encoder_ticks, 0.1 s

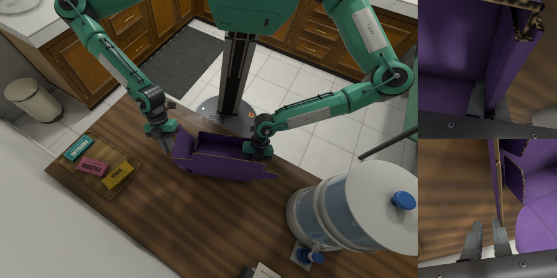R joints 75 54 -99 106 56 -45 69, 631 -228 130, 46 27 -84, -1 96 29, 15. L joints 73 29 -108 97 37 -61 90, 627 103 41, 50 -2 -87, 0 100 -2, 9. Torso joints 767. Base. Camera 910 -56 806, -46 -4 -89, -14 99 3
2905,2659,926,3254,2690,1539,2830,15,2880,2377,816,3150,2472,1354,3072,9,767,0,0,2048

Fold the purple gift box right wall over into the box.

2929,2605,917,3268,2638,1429,2879,55,2878,2368,811,3139,2474,1348,3068,0,767,0,0,2048
